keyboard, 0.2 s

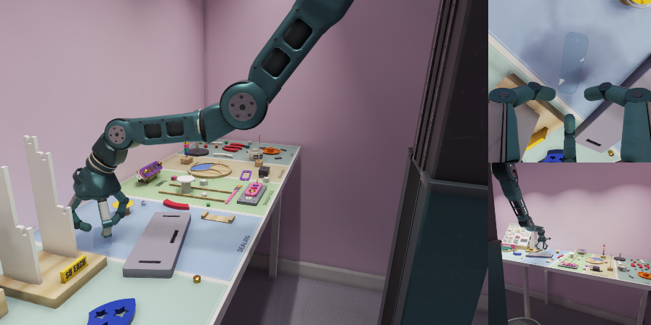R -318 387 683, 0 100 0, 100 0 6, 48, tips 0 -32 137, 28 16 136, -28 16 137. Base. Camera 428, 1 30 95, 100 -3 0

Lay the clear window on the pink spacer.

> x1
